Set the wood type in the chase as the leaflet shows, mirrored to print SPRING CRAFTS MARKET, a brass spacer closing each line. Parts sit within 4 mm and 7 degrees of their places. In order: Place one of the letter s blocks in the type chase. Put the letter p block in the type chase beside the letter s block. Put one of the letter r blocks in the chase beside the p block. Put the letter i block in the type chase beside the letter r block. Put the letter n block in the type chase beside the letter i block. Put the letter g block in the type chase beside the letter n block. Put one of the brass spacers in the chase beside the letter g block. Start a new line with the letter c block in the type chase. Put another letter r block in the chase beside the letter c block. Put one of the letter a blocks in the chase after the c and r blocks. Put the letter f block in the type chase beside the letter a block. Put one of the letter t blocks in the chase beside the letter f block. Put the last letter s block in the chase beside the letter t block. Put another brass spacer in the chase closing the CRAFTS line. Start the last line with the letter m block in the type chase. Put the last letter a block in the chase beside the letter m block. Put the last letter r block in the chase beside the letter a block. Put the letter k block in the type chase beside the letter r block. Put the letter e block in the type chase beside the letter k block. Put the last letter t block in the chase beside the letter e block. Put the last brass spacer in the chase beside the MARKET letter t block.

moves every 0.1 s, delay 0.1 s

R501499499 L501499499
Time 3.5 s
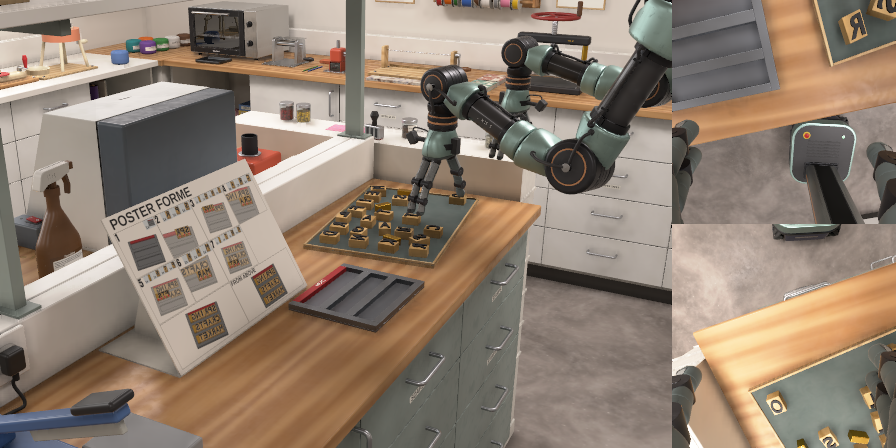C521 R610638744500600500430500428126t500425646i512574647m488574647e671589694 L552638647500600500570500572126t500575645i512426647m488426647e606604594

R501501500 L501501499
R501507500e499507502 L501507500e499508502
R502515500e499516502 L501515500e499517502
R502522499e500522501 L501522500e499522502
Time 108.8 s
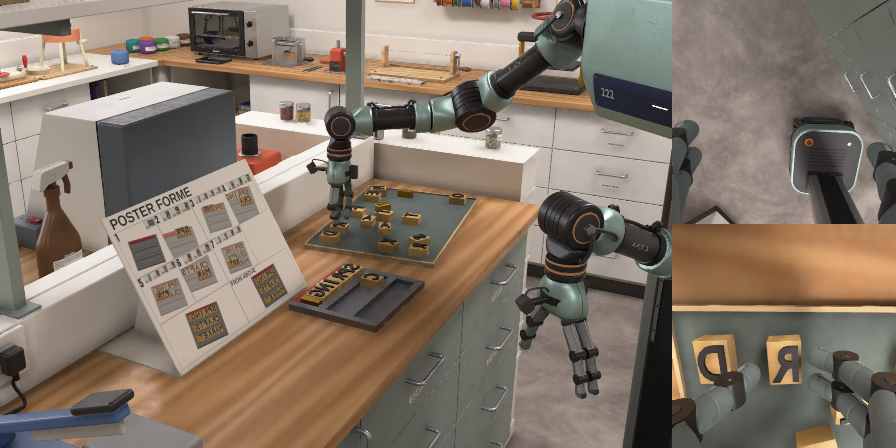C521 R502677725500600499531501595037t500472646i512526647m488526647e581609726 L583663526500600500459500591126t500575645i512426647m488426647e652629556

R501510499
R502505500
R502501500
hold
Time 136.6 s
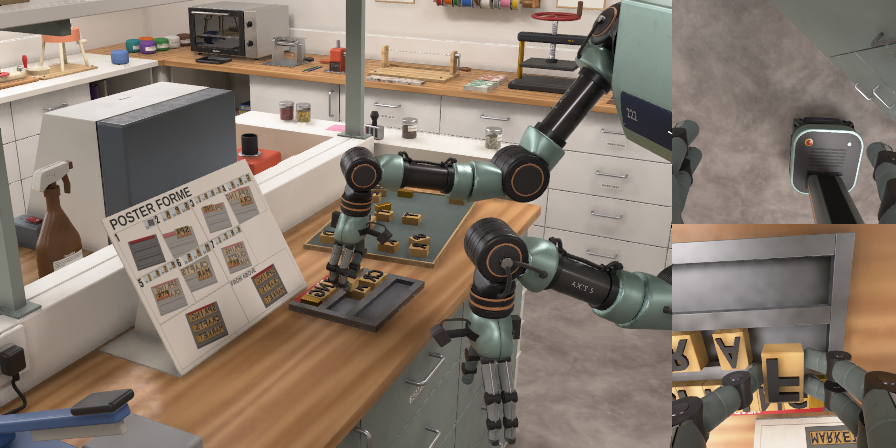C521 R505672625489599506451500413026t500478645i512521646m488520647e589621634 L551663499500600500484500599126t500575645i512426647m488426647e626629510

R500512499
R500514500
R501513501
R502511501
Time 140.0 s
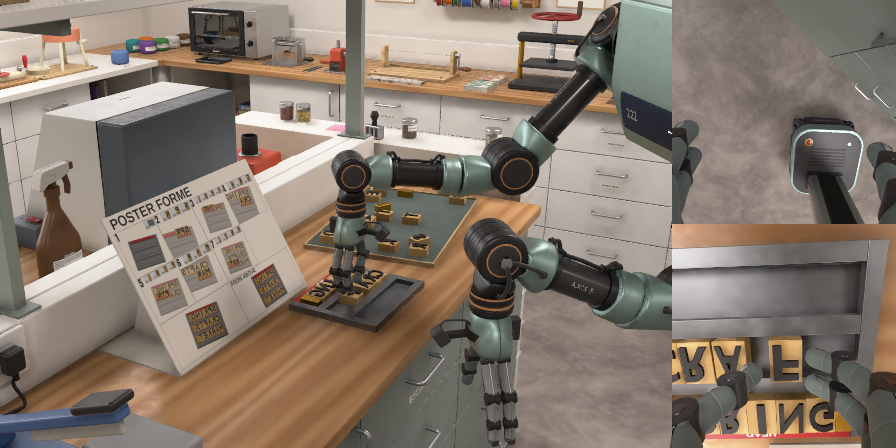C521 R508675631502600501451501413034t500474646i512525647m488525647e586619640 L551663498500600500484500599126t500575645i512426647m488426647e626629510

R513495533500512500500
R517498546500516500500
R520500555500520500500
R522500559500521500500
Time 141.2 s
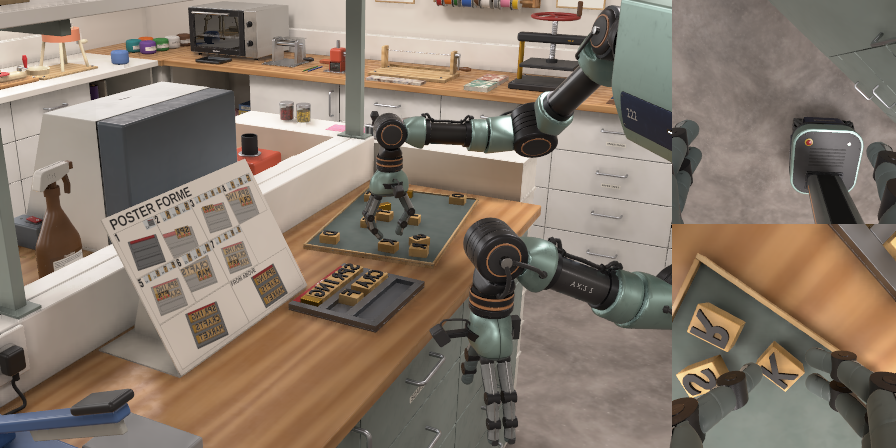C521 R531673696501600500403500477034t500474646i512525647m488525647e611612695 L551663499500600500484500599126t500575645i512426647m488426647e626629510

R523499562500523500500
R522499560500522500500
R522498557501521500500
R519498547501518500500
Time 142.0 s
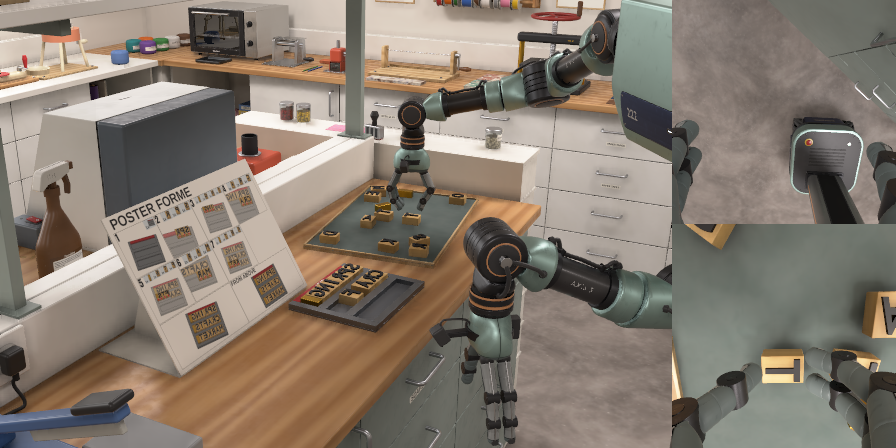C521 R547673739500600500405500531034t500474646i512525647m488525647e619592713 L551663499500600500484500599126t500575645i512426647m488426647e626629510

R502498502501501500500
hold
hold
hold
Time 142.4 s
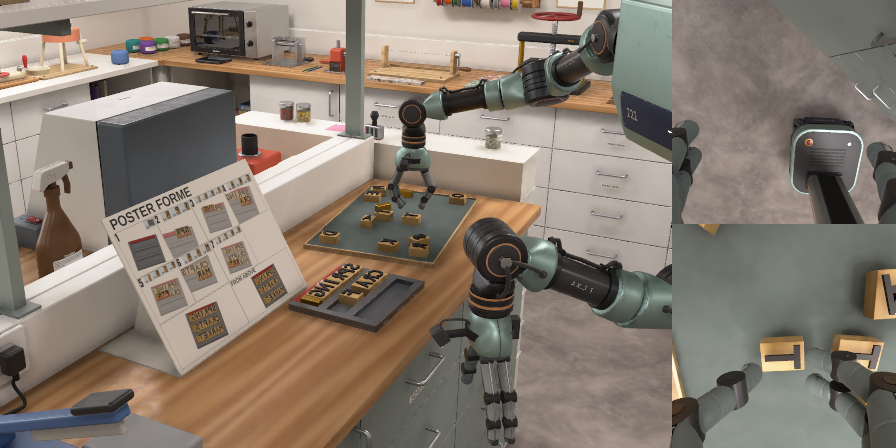C521 R548673741500600500406500534034t500474646i512525647m488525647e619592713 L551663499500600500484500599126t500575645i512426647m488426647e626629510

hold
R502499498
hold
hold
R501498499
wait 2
Rt500492500i500508500m500508500
hold
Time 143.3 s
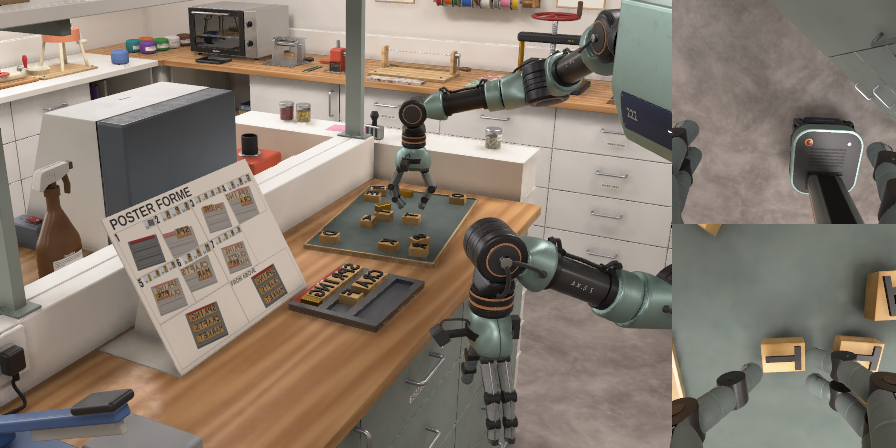C521 R548673741500600500406500534034t500474646i512525647m488525647e619592713 L551663499500600500484500599126t500575645i512426647m488426647e626629510

hold
hold
hold
hold
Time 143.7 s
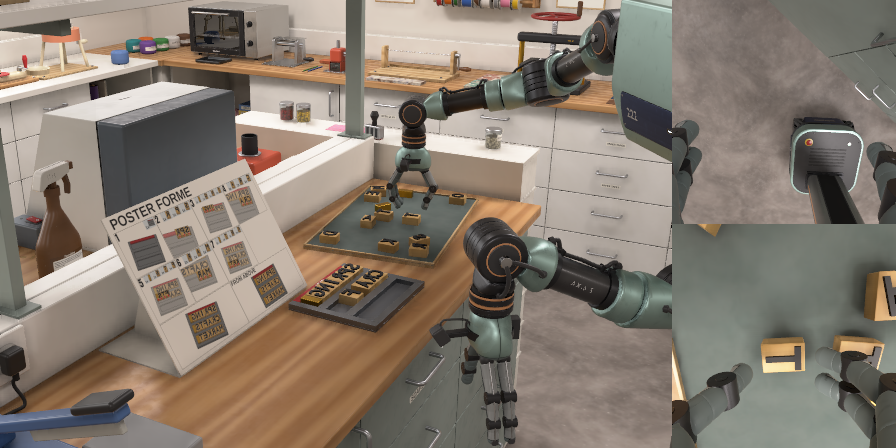C521 R548673741500600500406500534049t500466646i512533647m488533647e619592713 L551663499500600500484500599126t500575645i512426647m488426647e626629510

R502499499
R502500499
R502503499
R502506499
R501509499
R501512499
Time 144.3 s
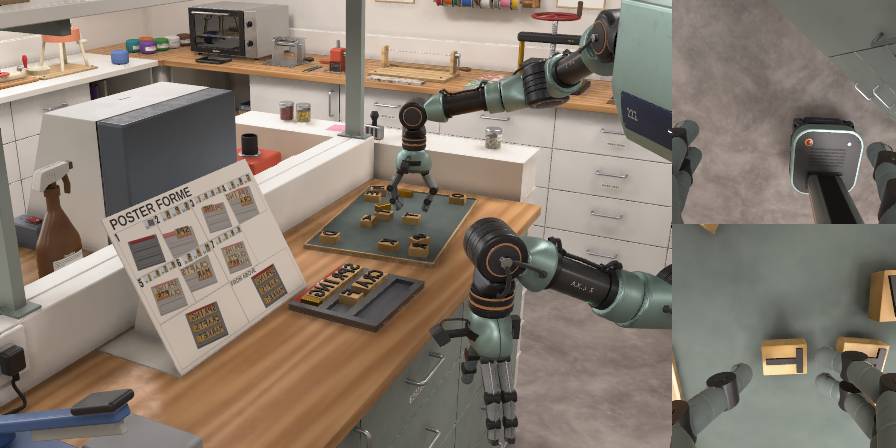C521 R548675740500600500406500533049t500466646i512533647m488533647e619593713 L551663499500600500484500599126t500575645i512426647m488426647e626629510

R501512499
R501509499
R502505499
hold
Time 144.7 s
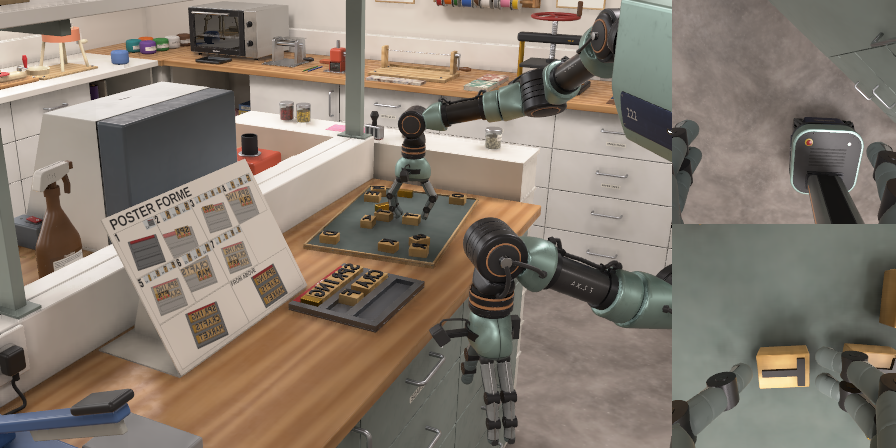C521 R548680740500600500406500534049t500466646i512533647m488533647e617597710 L551663499500600500484500599126t500575645i512426647m488426647e626629510

hold
R501498500
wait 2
R501499499t500506500i500495500m500494500
R501500499
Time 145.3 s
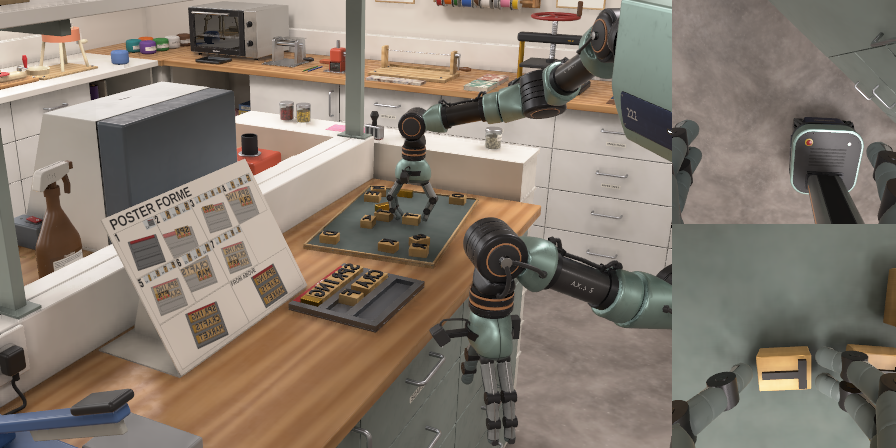C521 R548681741500600500406500534049t500466646i512533647m488533647e617598709 L551663499500600500484500599126t500575645i512426647m488426647e626629510

Ri500495500
Rt500506500i500495500m500494500
Rt500501500i500495500m500499500
Rt500503499i500498499m500497499
R501496499t500507498i500496499m500495498
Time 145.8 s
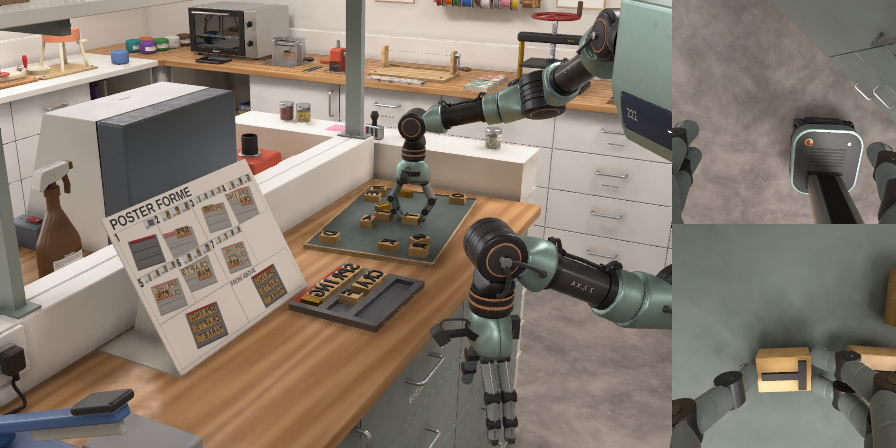C521 R548681741500600500406500534039t500471646i512528647m488528647e617598709 L551663499500600500484500599126t500575645i512426647m488426647e626629510

R501494499t500511497i500494498m500492498
R502488499t500512497i500493498m500492498
R502484499i500492498
R502482499m500491498
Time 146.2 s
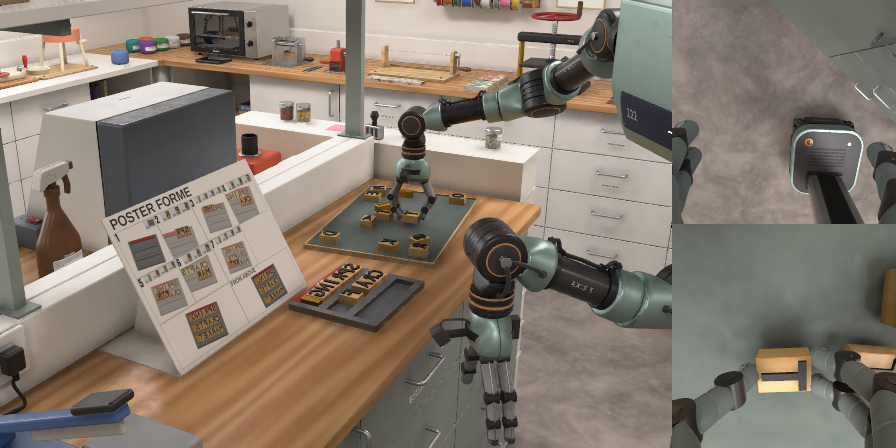C521 R548679741500600500406500534038t500472646i512527646m488527647e618596710 L551663499500600500484500599126t500575645i512426647m488426647e626629510

R501482499
R499484494
R497487487
R494492478500501501500
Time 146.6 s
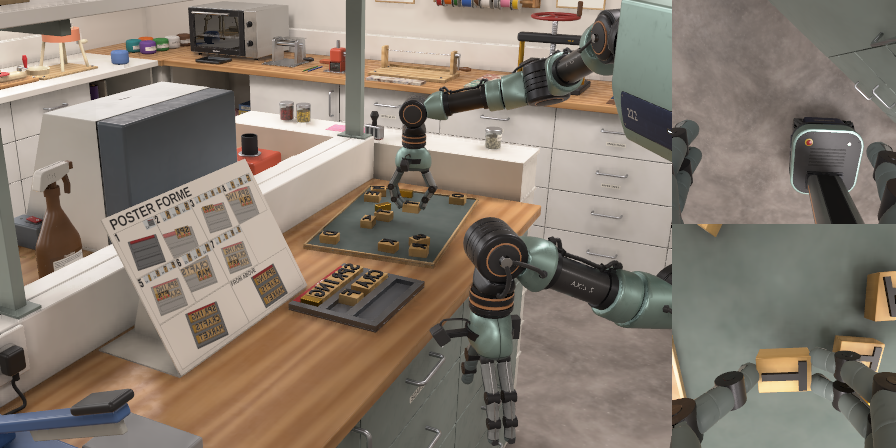C521 R547672740500600500406500534038t500473646i512527646m488527647e620591714 L551663499500600500484500599126t500575645i512426647m488426647e626629510

R490496468
R486499456500502501500
R483499448500502502500
R481499444501502502500
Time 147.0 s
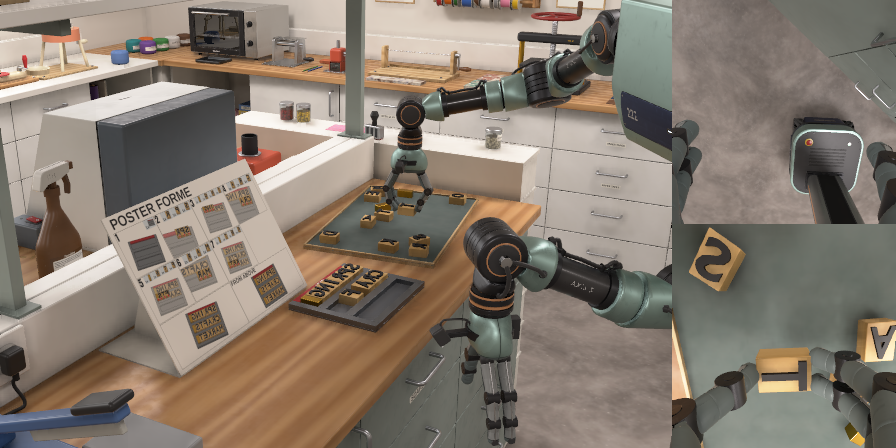C521 R543671727499600500406499535038t500473646i512527646m488527647e620594712 L551663499500600500484500599126t500575645i512426647m488426647e626629510

R480498442501503502500
R479498439500503502500
R479499440500502502500
R480499440501502502500
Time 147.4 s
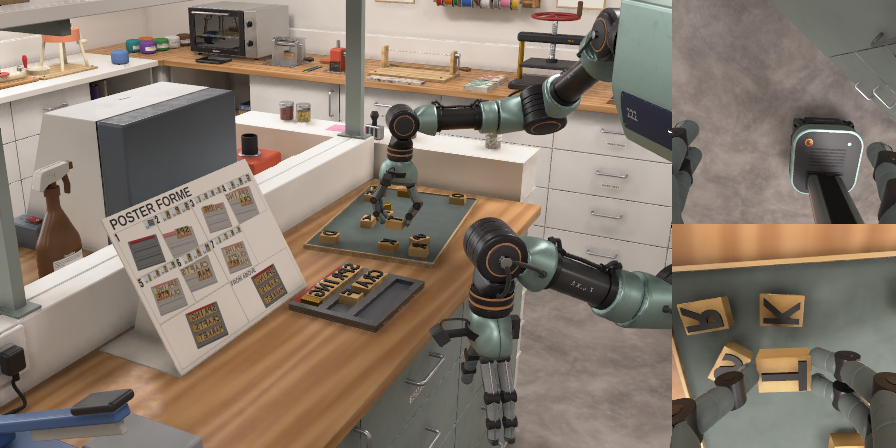C521 R534671703496600501408496539038t500473646i512527646m488527647e616607702 L551663499500600500484500599126t500575645i512426647m488426647e626629510

R480499440501503501500
R480499440501503501500
R480499442501502502500
R480499441501502502500
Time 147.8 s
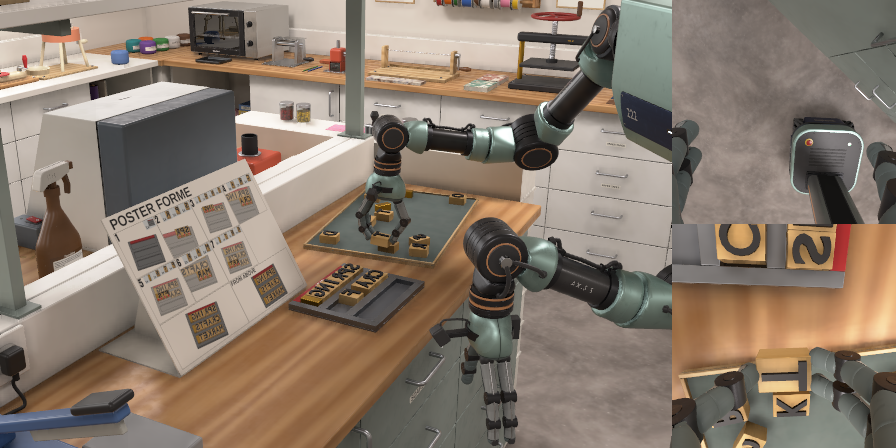C521 R524671678494600503410494542038t500473646i512527646m488527647e607620682 L551663499500600500484500599126t500575645i512426647m488426647e626629510

R480499440501502502500
R480499441501502502500
R480499441500502502500
R481498443500503502500
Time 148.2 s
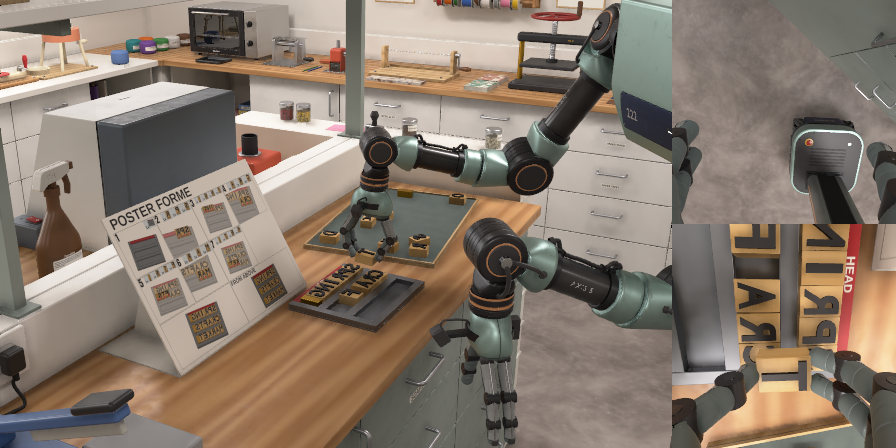C521 R515671653492600504411491545038t500473646i512527646m488527647e598625658 L551663499500600500484500599126t500575645i512426647m488426647e626629510

R481498445501503502500
R484499455
R488499463500501501500
R492499474500501501500
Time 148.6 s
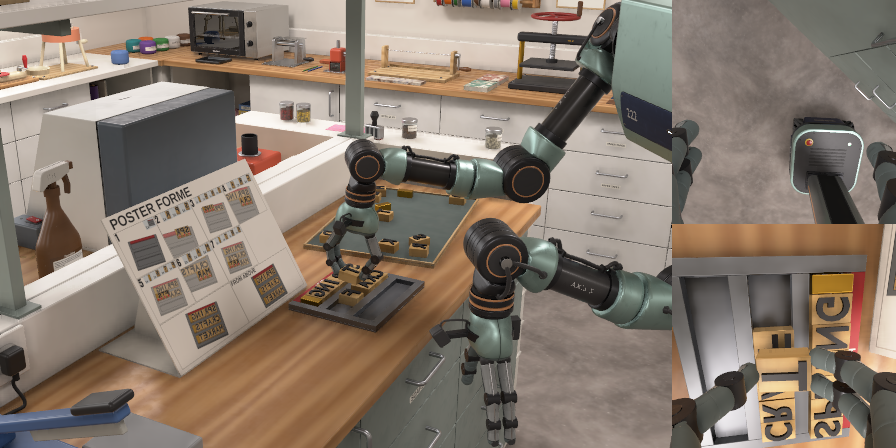C521 R506671630490599506413489548038t500473646i512527646m488527647e591622639 L551663498500600500484500599126t500575645i512426647m488426647e626629510

R495499484
R498499493
R500499498500500501500
hold
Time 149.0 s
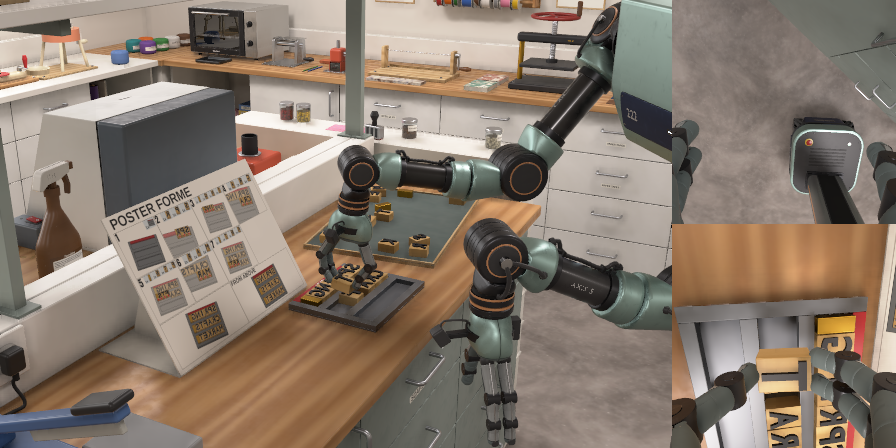C521 R503671622490599506413488549038t500473646i512527646m488527647e588619633 L551663498500600500484500599126t500575645i512426647m488426647e626629510

R502499501
hold
R501500501
R501503502500500499500
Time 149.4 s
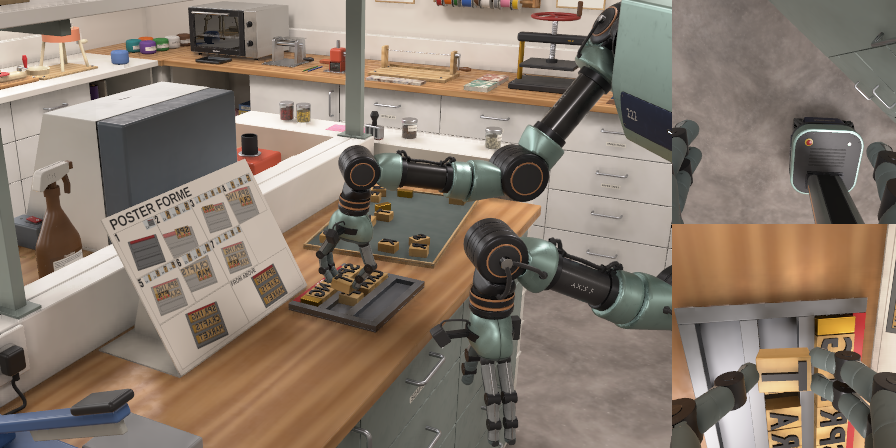C521 R503671622489599506413487549038t500473646i512527646m488527647e588620632 L551663498500600500484500599126t500575645i512426647m488426647e626629510

R500508503
R500512502
R501514501
R502514500
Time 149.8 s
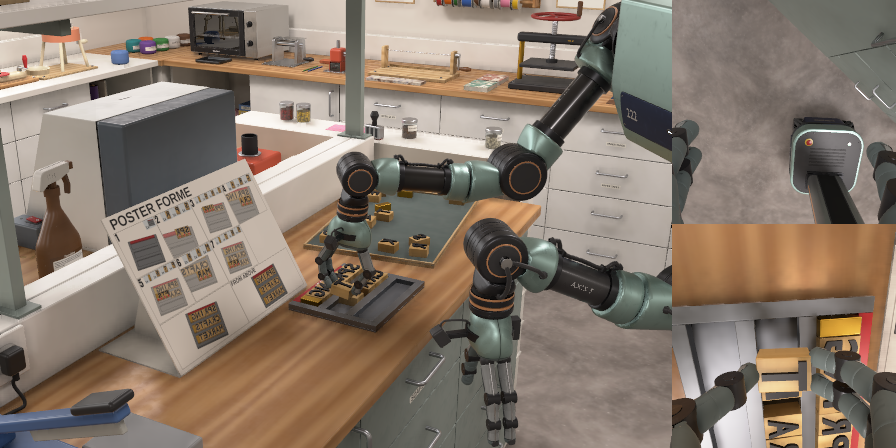C521 R503675623490599506413488549038t500473646i512527646m488527647e588619633 L551663498500600500484500599126t500575645i512426647m488426647e626629510

R502512500
R503507499
R504503499
R503501501498500497500
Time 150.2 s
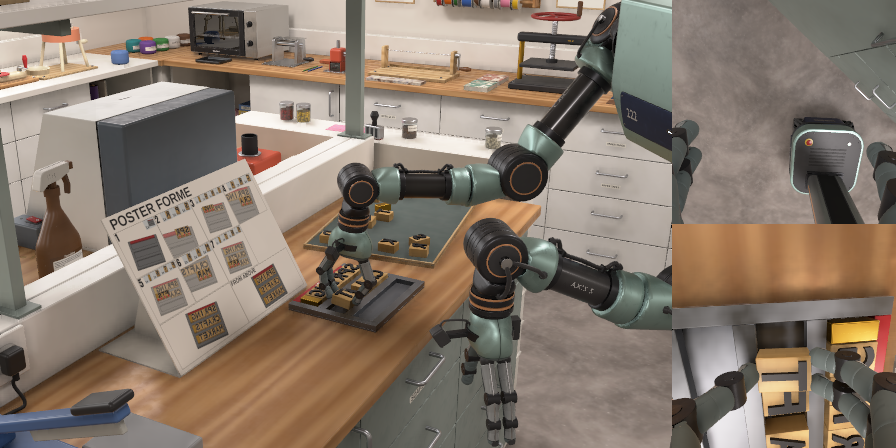C521 R504680622490599506413488549038t500473646i512527646m488527647e588619633 L551663498500600500484500599126t500575645i512426647m488426647e626629510

R501501504496500493500
R502502508496500492500
R505501512497500494500
R507500513498500497500
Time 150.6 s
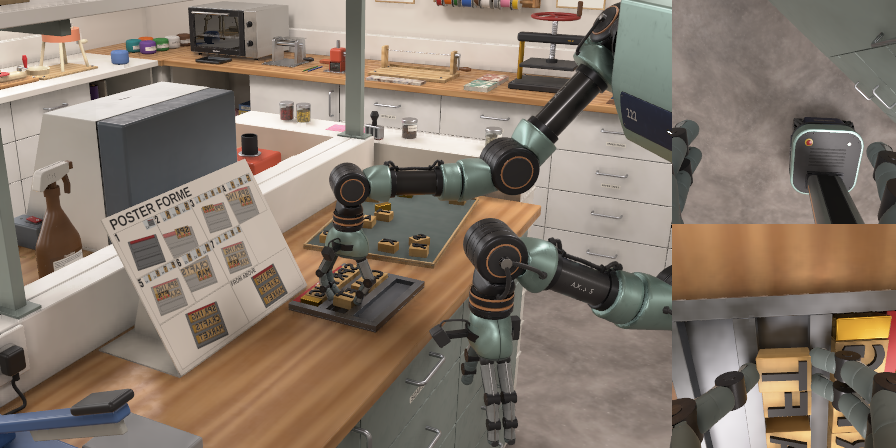C521 R504681624499600502413498549037t500473646i512527646m488527647e585617635 L551663498500600500484500599126t500575645i512426647m488426647e626629510

R507498512
R506499508
R504499505
hold
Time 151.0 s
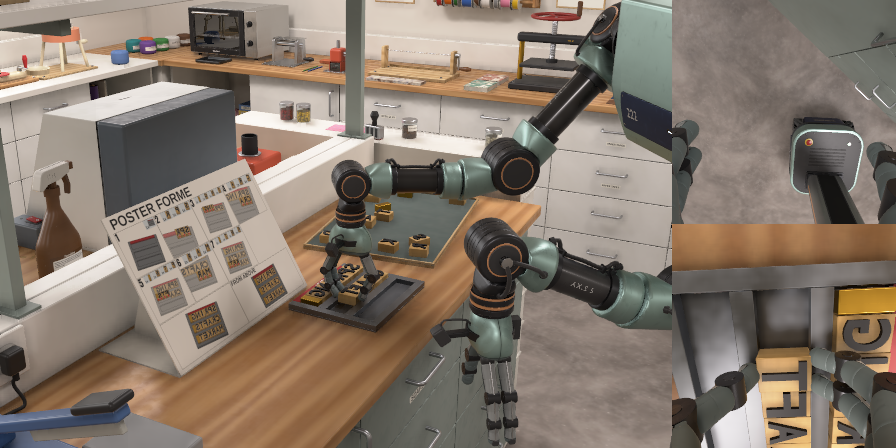C521 R507681628500600500413500549037t500473646i512527646m488527647e586618639 L551663499500600500484500599126t500575645i512426647m488426647e626629510

hold
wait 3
R501499501
R501499502
hold
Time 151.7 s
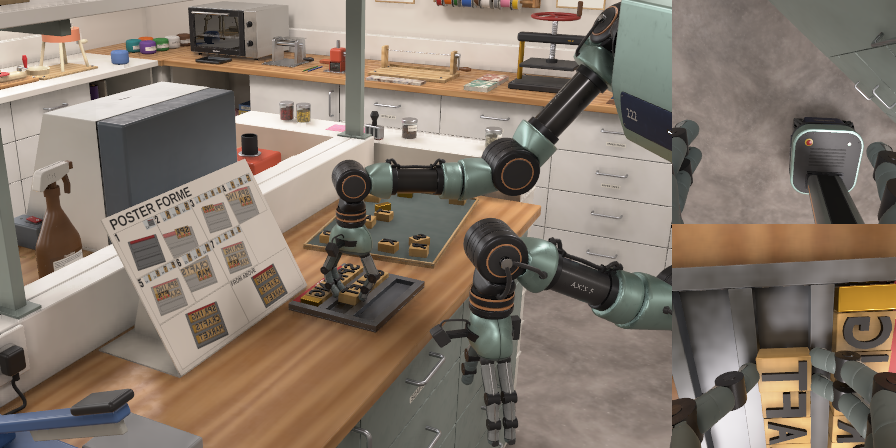C521 R507681629500600500413500549037t500473646i512527646m488527647e586618639 L551663498500600500484500599126t500575645i512426647m488426647e626629510

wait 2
Rt500505498i500496499m500496499
Rt500501500i500499500m500499500
R501498502t500499500i500502500m500502500
Rt500498500i500503500m500503500
R501496501t500497500i500504500m500504500
R501494500
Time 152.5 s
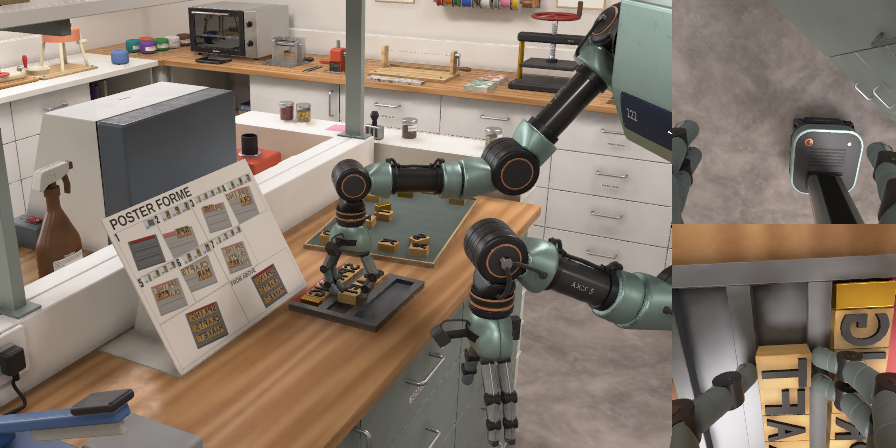C521 R507681629500600501413500549042t500470646i512530647m488529647e586618639 L551663498500600500484500599126t500575645i512426647m488426647e626629510

R501489500t500498500i500501500m500501500
R502484500
R504482505500498500500
R508484511500495500500
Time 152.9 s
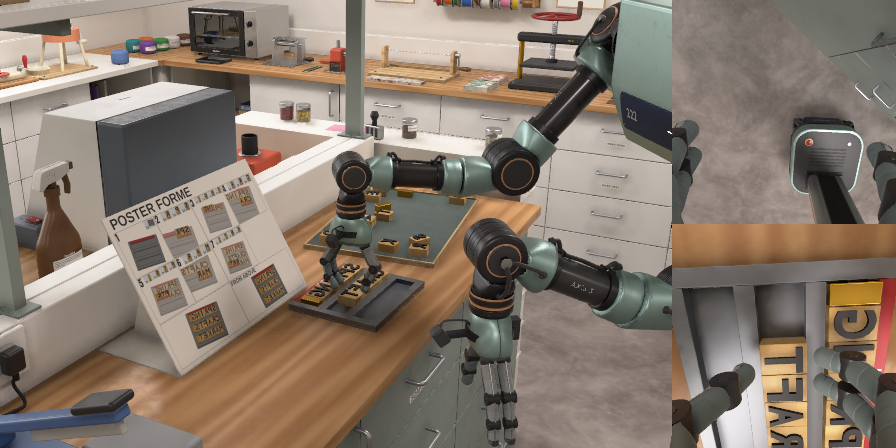C521 R507677629500600500413500549046t500468646i512531647m488531647e586619640 L551663498500600500484500599126t500575645i512426647m488426647e626629510

R513490521500491500500
R517496529499488499500
R522499540499484499500
R527499548500481500500
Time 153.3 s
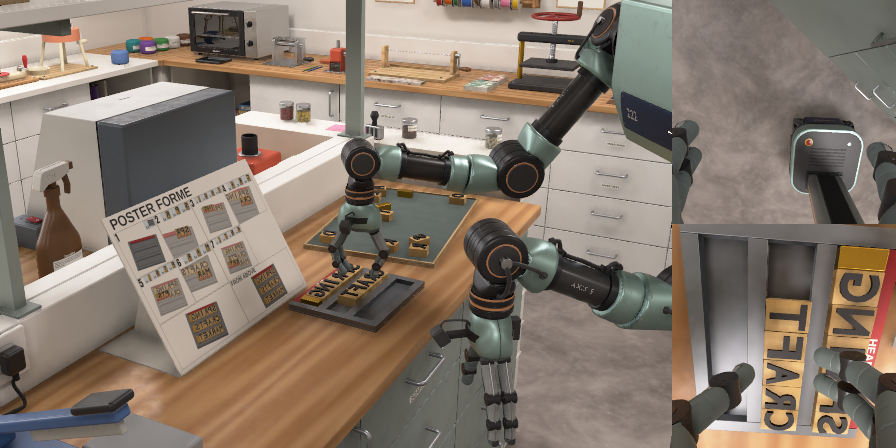C521 R512673639501600500407501536046t500468646i512531647m488531647e590622646 L551663498500600500484500599126t500575645i512426647m488426647e626629510

R530499553500478500500
R531499554500477500500
R531499554500478500500
R531500555500478500500
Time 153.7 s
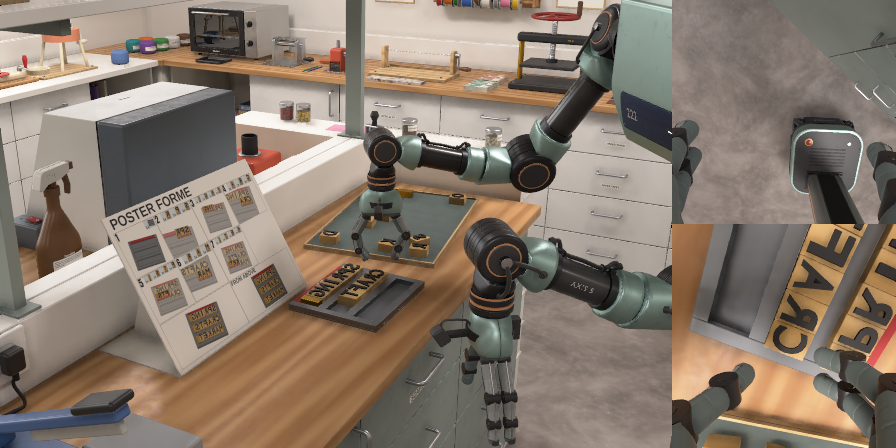C521 R525673661500600500400500504046t500468646i512531647m488531647e602625666 L551663499500600500484500599126t500575645i512426647m488426647e626629510

R531499555499477500500
R531499554499478500500
R531499554500478500500
R529499550500479500500
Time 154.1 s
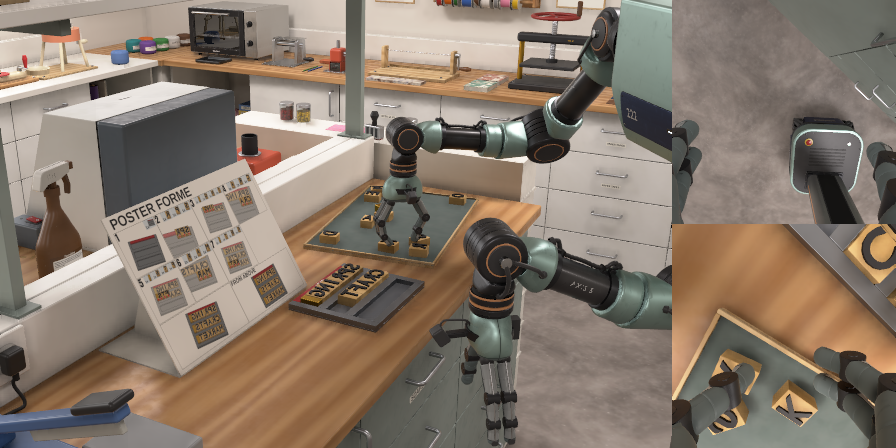C521 R538673684500600500404500471046t500468646i512531647m488531647e616617691 L551663499500600500484500599126t500575645i512426647m488426647e626629510

R524498542500482499500
R520498534500486499500
R514499523500491500500
R510499515500494500500
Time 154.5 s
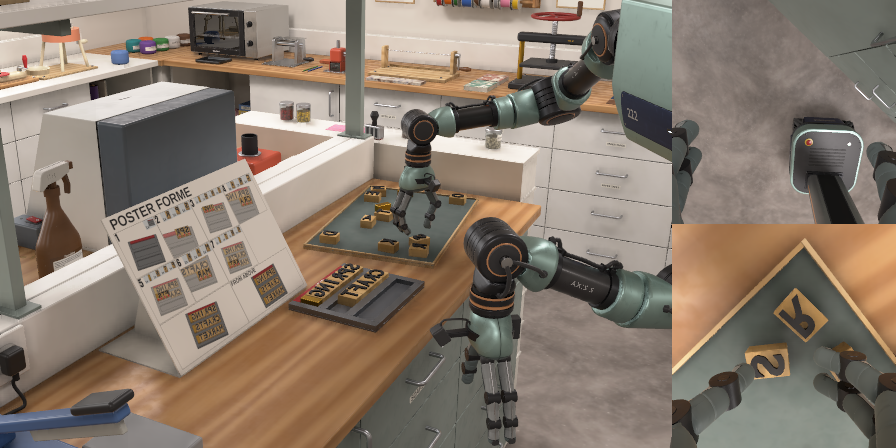C521 R547673701501600500414501449046t500468646i512531647m488531647e624601709 L551663499500600500484500599126t500575645i512426647m488426647e626629510

R505498507500497500500
hold
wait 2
R502499499
R502500499t500498500i500501500m500501500
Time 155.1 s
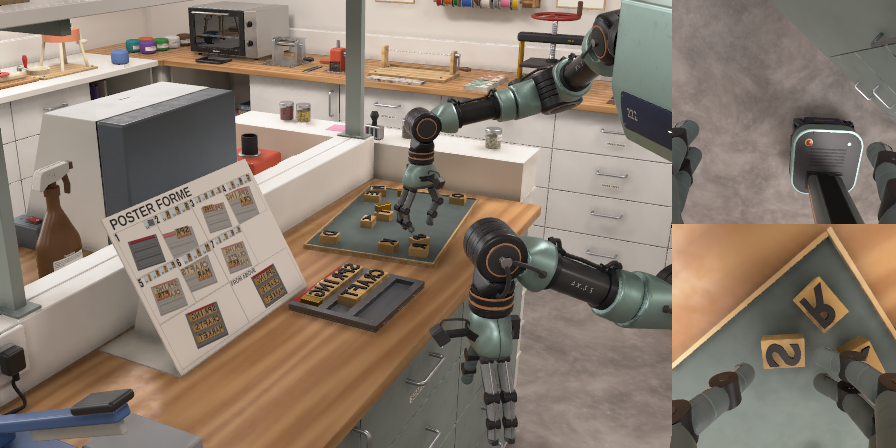C521 R549673704501600500416500446046t500468646i512531647m488531647e626596712 L551663499500600500484500599126t500575645i512426647m488426647e626629510

R502505499500499501500
R502511499
R502515499m500501500
R502515499
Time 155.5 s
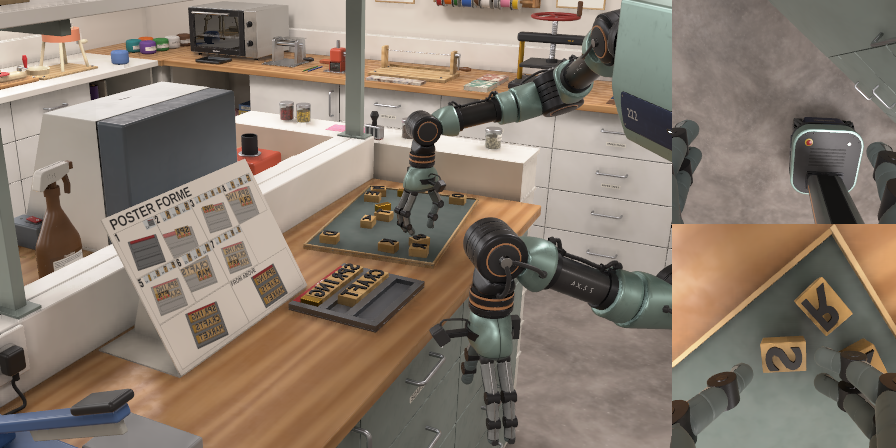C521 R549675704500600500416500445048t500467646i512532647m488532647e626597711 L551663499500600500484500599126t500575645i512426647m488426647e626629510

R501511499501500500500
R501507500
R502503499
hold
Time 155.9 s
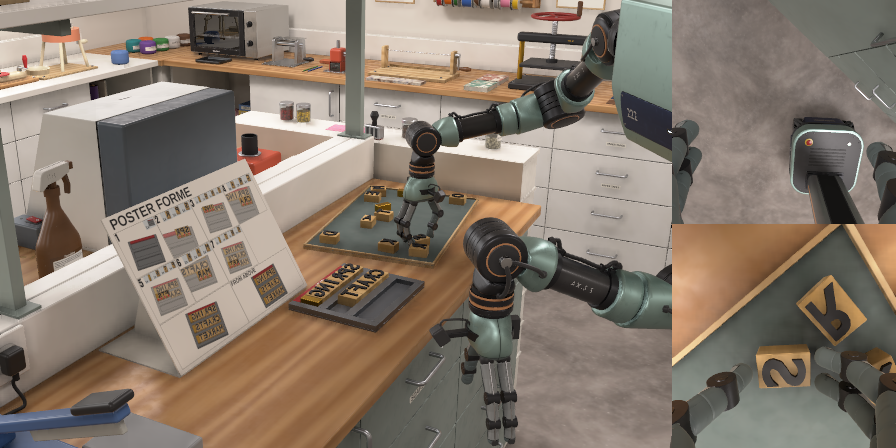C521 R549681704500600500417500445049t500466646i512532647m488532647e626603708 L551663499500600500484500599126t500575645i512426647m488426647e626629510

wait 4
R501499499
hold
R501498499
hold
hold
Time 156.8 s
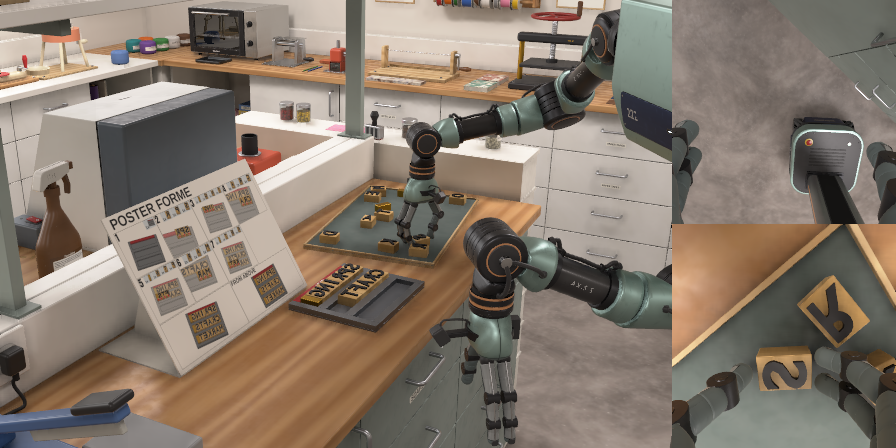C521 R549681704500600500416500445049t500466646i512532647m488532647e627603708 L551663499500600500484500599126t500575645i512426647m488426647e626629510

R501500499t500505500i500496500m500495500
Rt500506500i500495500
Rm500495500
R501499499t500506500i500495500m500495500
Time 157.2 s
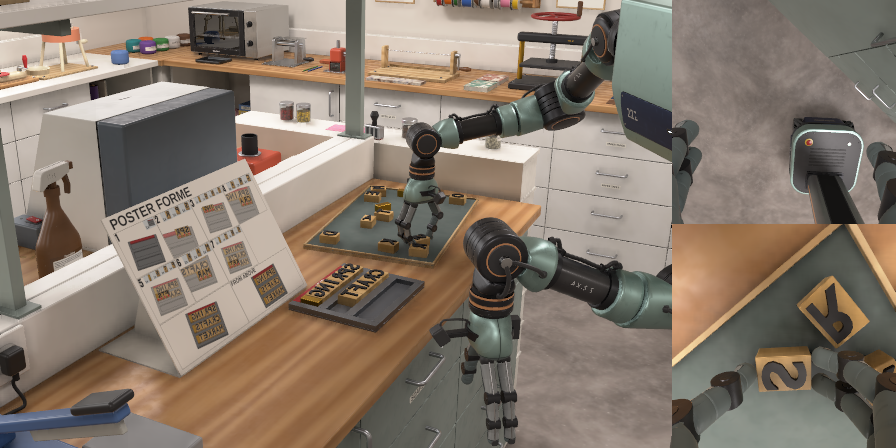C521 R549681704500600500417500445043t500470646i512530647m488529647e627603708 L551663499500600500484500599126t500575645i512426647m488426647e626629510

Rt500501500i500499500m500499500
Rt500505498i500498499m500497499
R501497499t500508497i500495498m500494498
R501494499t500511497i500492498m500492498
R501489500
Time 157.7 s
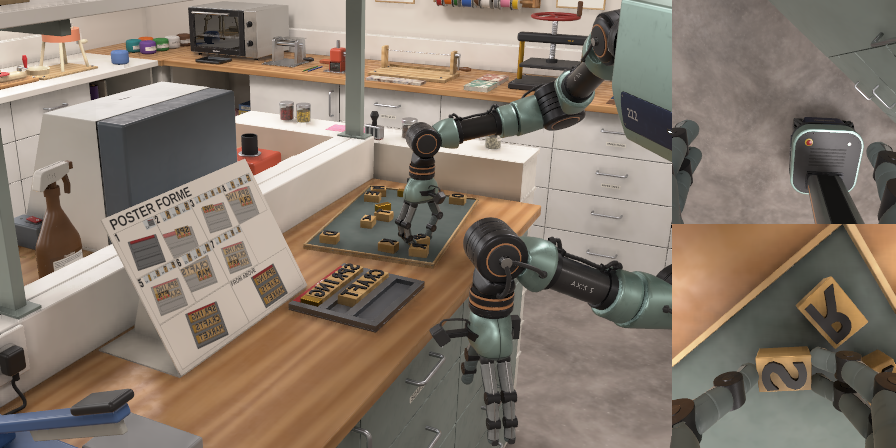C521 R549681703500600500416500445038t500472645i512528646m488527647e627603708 L551663499500600500484500599126t500575645i512426647m488426647e626629510

R501484500m500492498
R502482500
R501482499
R498484495499502500500
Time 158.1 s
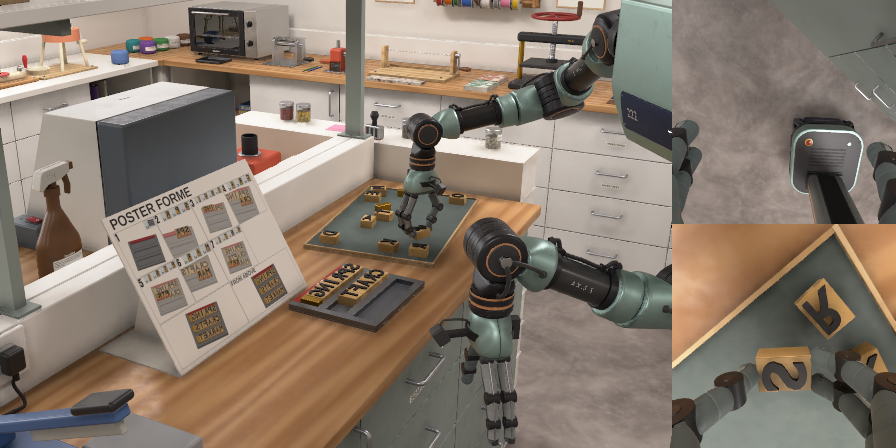C521 R549675704500600500417500445038t500473645i512527646m488527646e626598711 L551663499500600500484500599126t500575645i512426647m488426647e626629510

R495488489499504500500
R491492480500507501500
R486496471500510501500
R481498461499514502500
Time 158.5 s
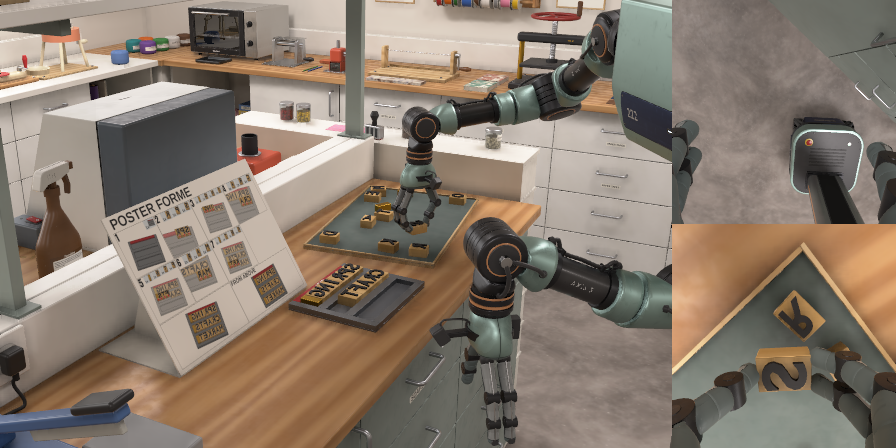C521 R546671698499600500413499452038t500473645i512527646m488527646e625599710 L551663499500600500484500599126t500575645i512426647m488426647e626629510

R477499454499517502500
R474500450500519502500
R472499447500520502500
R472499446500520502500
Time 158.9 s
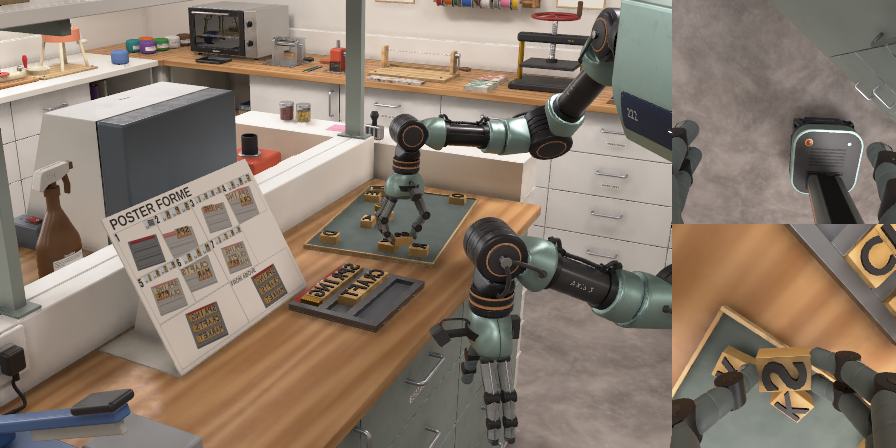C521 R535671679497600499403496475038t500473645i512527646m488527646e617616694 L551663499500600500484500599126t500575645i512426647m488426647e626629510

R473499448500519502500
R474499448500519503500
R474499448500520503500
R473499448500520503500
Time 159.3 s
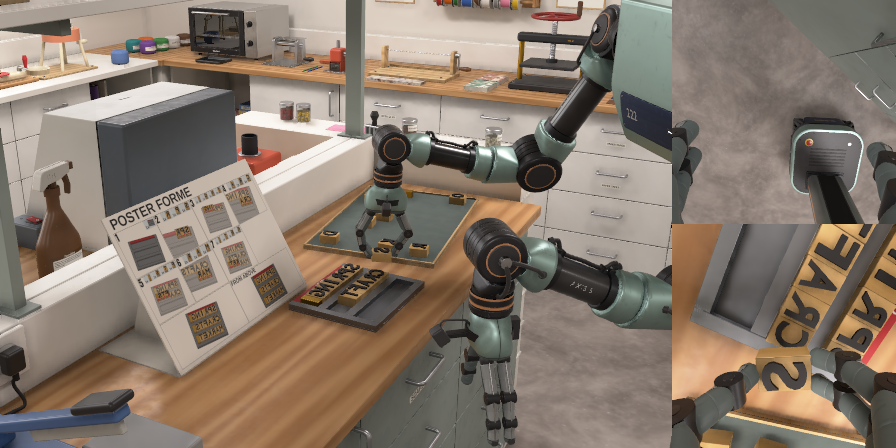C521 R524671659494600500400494500038t500473645i512527646m488527646e606626669 L551663499500600500484500599126t500575645i512426647m488426647e626629510

R473499448501519502500
R473499449501519502500
R475498453501518503500
R479498460501515503500
